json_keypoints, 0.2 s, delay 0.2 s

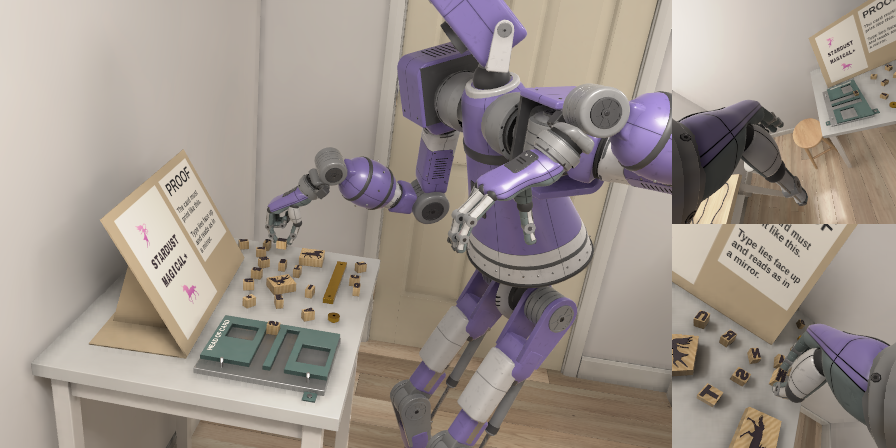R 367 -316 56, 0 0 -100, 87 -50 0, 10, tips 15 28 124, 15 63 125, 7 44 69, -10 40 61. L 269 359 363, 0 0 -100, -98 17 0, 96, tips 15 12 123, 21 -106 124, 4 -106 125, -13 -107 122. Base. Camera 824 1068 747, -36 -84 -40, -93 36 8
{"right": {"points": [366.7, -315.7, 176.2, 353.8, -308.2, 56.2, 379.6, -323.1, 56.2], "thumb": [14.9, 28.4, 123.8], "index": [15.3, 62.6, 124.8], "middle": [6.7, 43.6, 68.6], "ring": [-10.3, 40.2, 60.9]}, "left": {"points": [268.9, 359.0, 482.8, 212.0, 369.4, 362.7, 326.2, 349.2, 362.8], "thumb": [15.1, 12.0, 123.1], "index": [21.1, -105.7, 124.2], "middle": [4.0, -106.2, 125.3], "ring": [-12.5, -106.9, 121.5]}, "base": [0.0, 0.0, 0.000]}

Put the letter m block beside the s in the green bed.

{"right": {"points": [379.3, -266.6, 188.7, 369.5, -268.4, 68.7, 389.2, -264.9, 68.7], "thumb": [16.0, 38.9, 121.2], "index": [16.7, 53.2, 122.2], "middle": [6.7, 43.7, 65.2], "ring": [-10.3, 41.5, 56.4]}, "left": {"points": [268.6, 358.6, 482.9, 211.7, 369.0, 362.9, 325.9, 348.8, 363.0], "index": [21.1, -105.6, 124.2]}, "base": [-0.1, -0.1, 0.000]}
